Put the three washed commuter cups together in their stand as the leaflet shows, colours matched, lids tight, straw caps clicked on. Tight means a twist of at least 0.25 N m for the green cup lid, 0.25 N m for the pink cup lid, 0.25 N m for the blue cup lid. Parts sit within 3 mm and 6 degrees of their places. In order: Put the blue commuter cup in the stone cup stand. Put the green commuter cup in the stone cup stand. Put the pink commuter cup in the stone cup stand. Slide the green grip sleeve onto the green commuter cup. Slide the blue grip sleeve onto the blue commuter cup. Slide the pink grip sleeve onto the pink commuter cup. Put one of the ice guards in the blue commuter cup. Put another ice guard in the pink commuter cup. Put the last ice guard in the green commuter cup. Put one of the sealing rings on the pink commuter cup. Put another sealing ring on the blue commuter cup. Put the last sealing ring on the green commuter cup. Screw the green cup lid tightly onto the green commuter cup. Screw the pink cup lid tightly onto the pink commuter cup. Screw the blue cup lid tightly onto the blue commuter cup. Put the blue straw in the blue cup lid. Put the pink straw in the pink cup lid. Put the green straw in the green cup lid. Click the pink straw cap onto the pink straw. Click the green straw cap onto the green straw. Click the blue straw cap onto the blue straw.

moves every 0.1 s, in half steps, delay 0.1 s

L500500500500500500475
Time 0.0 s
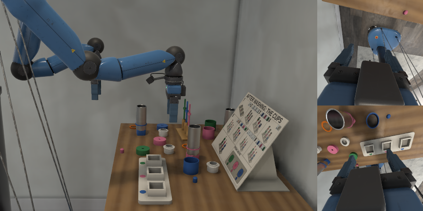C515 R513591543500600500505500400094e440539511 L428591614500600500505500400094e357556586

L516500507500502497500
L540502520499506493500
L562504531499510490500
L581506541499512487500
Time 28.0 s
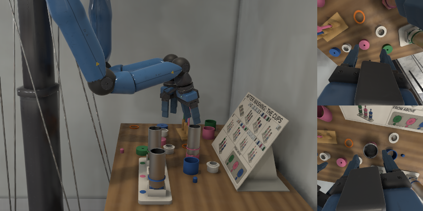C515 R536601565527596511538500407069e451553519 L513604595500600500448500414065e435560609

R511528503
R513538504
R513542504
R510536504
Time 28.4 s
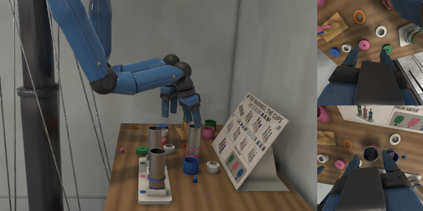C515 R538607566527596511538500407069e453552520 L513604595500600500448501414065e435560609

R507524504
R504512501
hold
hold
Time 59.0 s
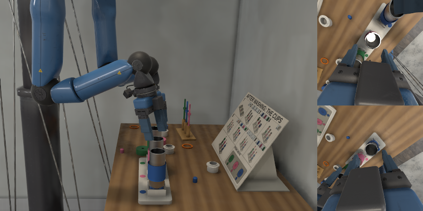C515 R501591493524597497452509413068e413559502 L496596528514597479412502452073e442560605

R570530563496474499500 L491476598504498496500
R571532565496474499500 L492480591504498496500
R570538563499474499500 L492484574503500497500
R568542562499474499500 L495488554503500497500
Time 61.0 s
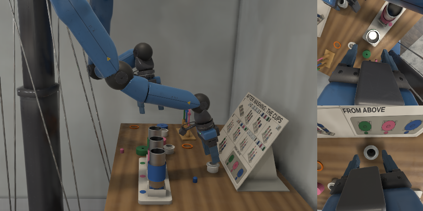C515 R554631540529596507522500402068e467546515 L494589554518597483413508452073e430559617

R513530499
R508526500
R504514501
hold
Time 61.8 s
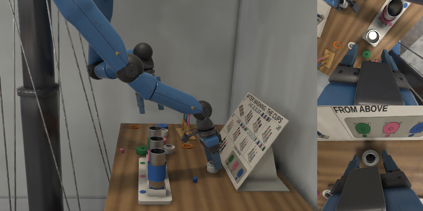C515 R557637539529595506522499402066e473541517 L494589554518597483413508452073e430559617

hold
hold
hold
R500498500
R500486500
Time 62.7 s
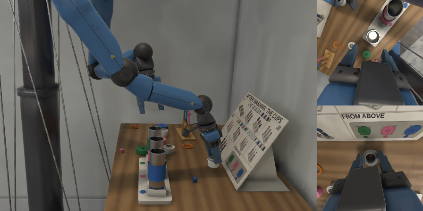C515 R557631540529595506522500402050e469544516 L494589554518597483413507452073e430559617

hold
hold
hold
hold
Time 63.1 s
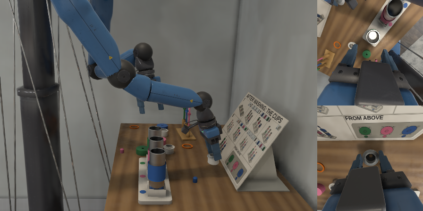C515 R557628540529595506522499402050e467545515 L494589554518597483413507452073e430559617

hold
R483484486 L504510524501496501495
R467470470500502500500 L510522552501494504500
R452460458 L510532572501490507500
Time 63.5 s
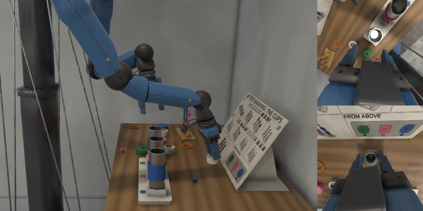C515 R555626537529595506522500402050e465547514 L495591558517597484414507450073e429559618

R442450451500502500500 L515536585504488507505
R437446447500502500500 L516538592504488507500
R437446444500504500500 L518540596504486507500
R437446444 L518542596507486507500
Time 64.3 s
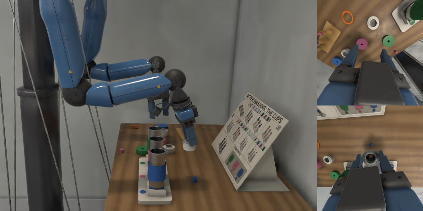C515 R526601513529595506517500402050e430559503 L503610601507599491425499434068e419557609

R435448444500504500500 L518542596507488507500
R433452442 L518544596509486506500
R433458440499502501500 L516544595509486506500
R435470441499504501500 L513546589507486504500
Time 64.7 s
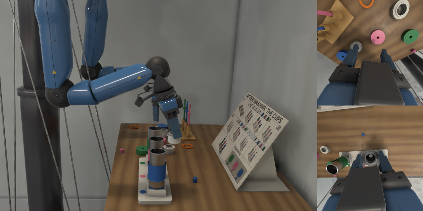C515 R511591500530595505516501401050e418560502 L506619621502600496432499426068e427559605

R437482447 L510548578507486504500
R456504462 L507546552506490503500
R474522478500502500500 L503540528504494501500
R489520489 L501524513504496501500
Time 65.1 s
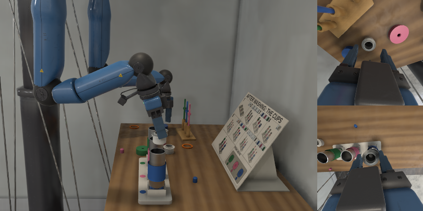C515 R501591492530595505514501401050e409559504 L508630634500600499439499421068e434559606

L503508503503498500500
L501500499
hold
hold
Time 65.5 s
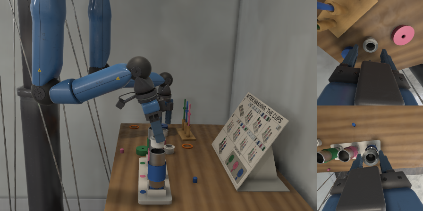C515 R501592491530595505513501401050e408559504 L508631634500600500439500421068e434560606

hold
R500512500497500500500 L501514499
R501524499 L503530497
R503526500 L503532497
R500522500 L499526499
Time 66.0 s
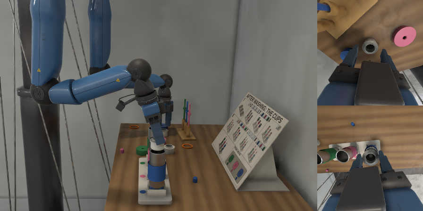C515 R501596491530595503513499401050e408559504 L508635634500600500439500421068e435560606

R500518500 L499514499
R499516499
R500510500
hold
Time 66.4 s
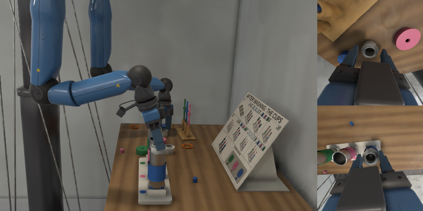C515 R501600491530595503513499401050e407559505 L508638633500600500439500421068e435560607

R499500501
L499500501500500500471
hold
L500500500
hold
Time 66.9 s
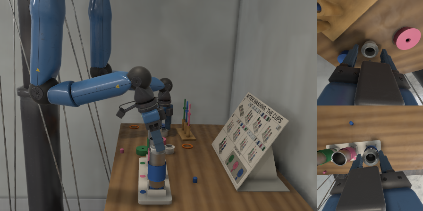C515 R501600491530595503513499401050e407559505 L508638633500600500439500421068e435560606

hold
hold
hold
hold
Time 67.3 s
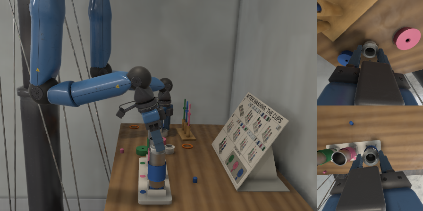C515 R501600491530595503513499401050e407559505 L508638633500600500439500421048e435560607

L500498500
L500486500
L500472500
L500462500
L500460500
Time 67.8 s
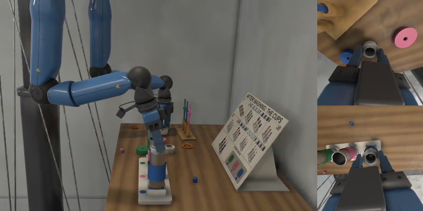C515 R501600491530595503513499401050e407559505 L508634633500600500439500421048e435560606

L500474500
L500490500
hold
hold
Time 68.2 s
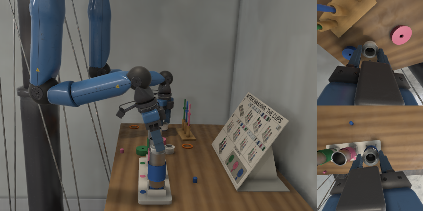C515 R501600491530595503513499401050e407559505 L508629633500600500439500421048e434559606

R500508500
R500516500500500500514
R500512500
hold
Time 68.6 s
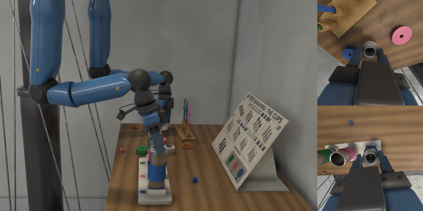C515 R501602491530595503513499401050e406559505 L508629633500600500439500421048e434559606

hold
R500500500
hold
R497496500 L499498496
R489478497500502503500 L498488476
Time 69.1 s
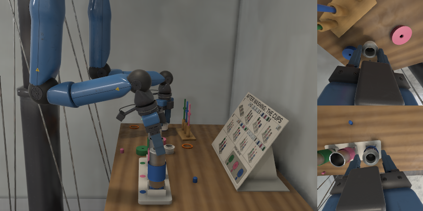C515 R501602491530595503513499401064e406559505 L508629633500600500439500421048e434559606

R475462497499502507500 L498476453
R446474497499500516500 L497464432499502499500
R418500498497500525500 L495456417497502497500
R411520502496500530500 L495452411497502497500
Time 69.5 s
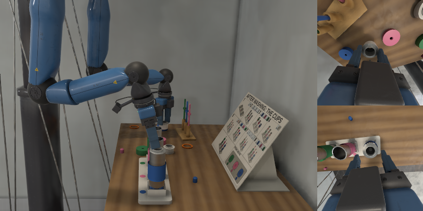C515 R492597491521598502513500401064e403558506 L508623622501600500439501421048e428559606

R417532508496500527500 L494452407496502499500
R434530507497500523500 L495452405494500497500
R453522505500498517500 L497452407
R476512502500498508500 L497452407496502499500
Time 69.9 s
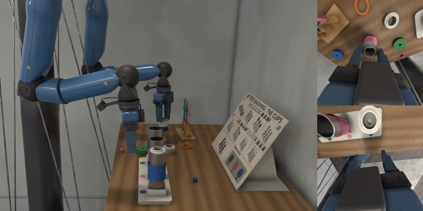C515 R476603492503600500513500401064e396556506 L506612601503600498438501421048e425559610

R493504501500500503500 L498452405496502499500
L498452405496502499500
L497452404496502499500
L497454404496502499500
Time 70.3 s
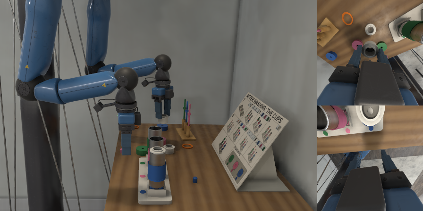C515 R474604492500600500513500401064e396556506 L505601580505600497437500422048e431559612

L495458402496502499500
L494464401496502499500
L494468398496502499500
L492476397
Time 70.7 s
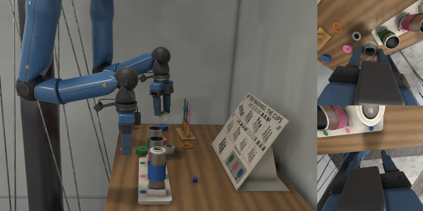C515 R474604492500600500513500401064e396556506 L504593559506600495436500423048e441560606

L491484395
L491490395
L489494397499502501500
L488496401501502504500
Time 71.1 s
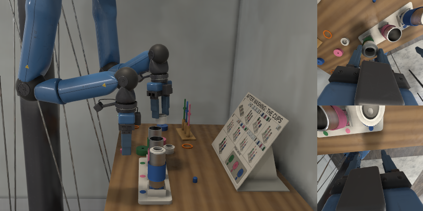C515 R474604492500600500513500401064e396556506 L502590539506600494436500423048e448559598

L487500411506502506500
L490512436507502507500
L494522463507502507500
L498516484
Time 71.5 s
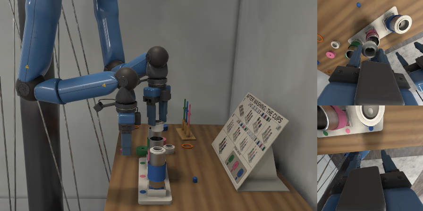C515 R474604492500600500513500401064e396556506 L499591519502600499435500424048e456555583

hold
hold
hold
L500512500
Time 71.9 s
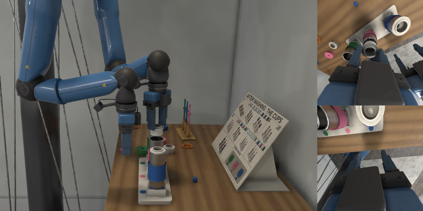C515 R474604492500600500513500401064e396556506 L498593518501600500434500425048e456555583

L500524503
L500526503
L501522501
L500520500
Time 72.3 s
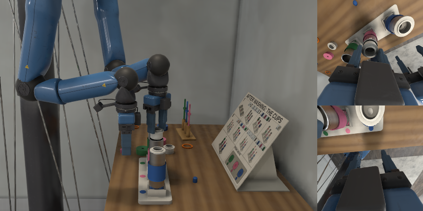C515 R474604492500600500513500401064e396556506 L499597518501600500434500425048e455555584

L500516500
L499510501
hold
hold
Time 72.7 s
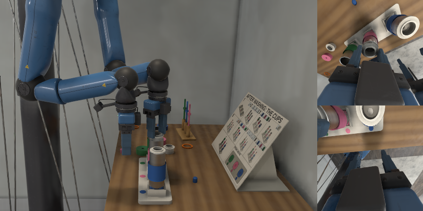C515 R474604492500600500513500401064e396556506 L499601519501600500434500425048e455555584

hold
L500510500
L500520500500498500516
L500516500
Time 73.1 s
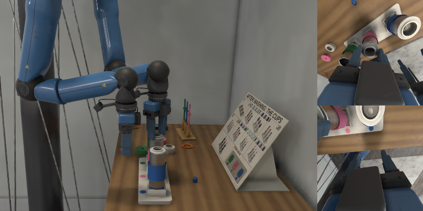C515 R474604492500600500513500401064e396556506 L499602518501600500434500425048e455555584

L500506500500500500500
hold
hold
hold
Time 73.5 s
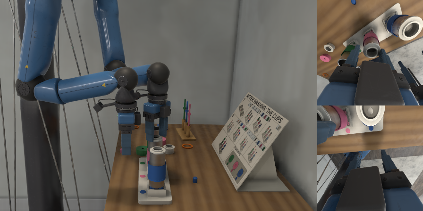C515 R474604492500600500513500401064e396556506 L499603518500600500435500424064e455555585

L501498501
L503476506501496499500
R501498504500500500504 L507452516500492500500
R511492523501496499500 L521458547500484500500
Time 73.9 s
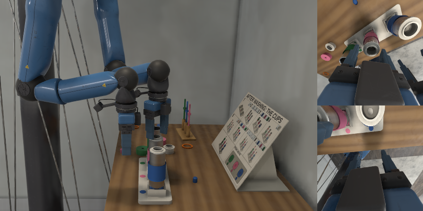C515 R474604492500600500513500401064e396556506 L499599519501600500436500423064e455555585

R524484544501492496500 L536478580500478500500
R536476563501488496500 L543494596500478500500
R543472579503486494500 L544500600500478500500
R546472585504484493500 L544504600500478500500
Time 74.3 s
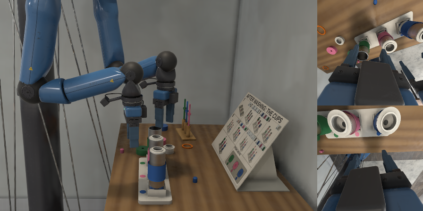C515 R481599506504600502522501402068e401558501 L508595539501600499451500413064e453558594

R547474586506484494500 L544508597500480500500
R549480587506484494500 L544508597501480501500
R550484589504482493500 L543508599503480500500
R550492592506482491500 L543508599503480500500
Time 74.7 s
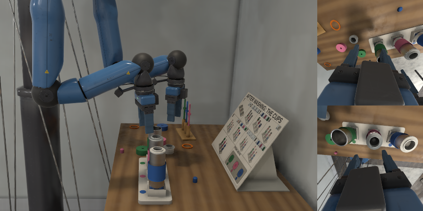C515 R492595525508600505534502406068e414559500 L518597561500600499465499406064e452559601

R550500592507484493500 L544508600501480501500
R549512590507484493500 L546508599501480499500
R547522589506482491500 L546510599501480499500
R542534589506484491500 L544510594501482499500
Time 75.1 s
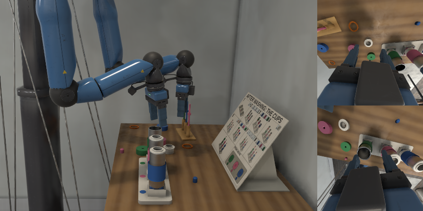C515 R503597545513599510546503411068e426559505 L528599583500600499480499402064e453558604

R536544586506484491500 L540508587501482499500
R527554580504484493500 L532508571503486500500
R520562576504486493500 L524506549501490499500
R513568572504486493500 L513502527501494499500
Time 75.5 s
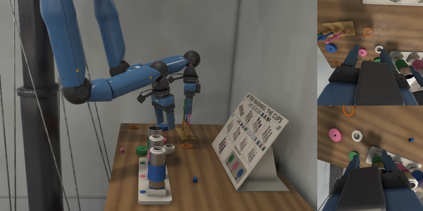C515 R509607562516598514555502417068e432559509 L535600598500600500490500401064e457558606

R509572568504486493500
R509570562503486491500
R510566555503488491500
R509556540504490493500
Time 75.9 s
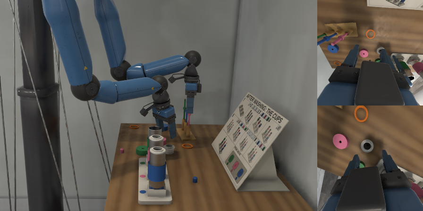C515 R511622576520596517564501423068e437557515 L536600600500600500492500400064e458558606

R509544523504492496500
R506524508
R500508500
hold
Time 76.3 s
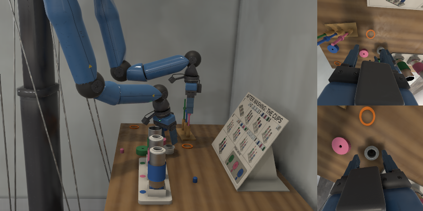C515 R513630581521596520567500426068e440556519 L536600600500600500492500400064e458558606

hold
R506514500499500499500
R511530500
R511532503
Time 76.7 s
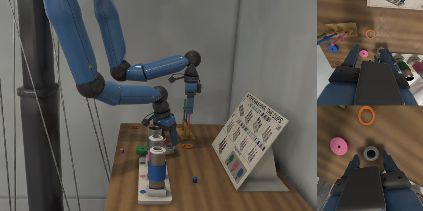C515 R514633581522596520567500426068e442555520 L536600600500600500492500400064e458558606

R507526504
R503514503
hold
hold
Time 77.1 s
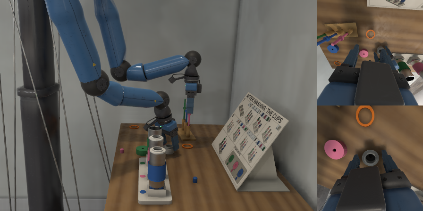C515 R515637582522596520567500426068e444554522 L536600600500600500492500400064e458558606

R499500499500500500471
hold
hold
hold
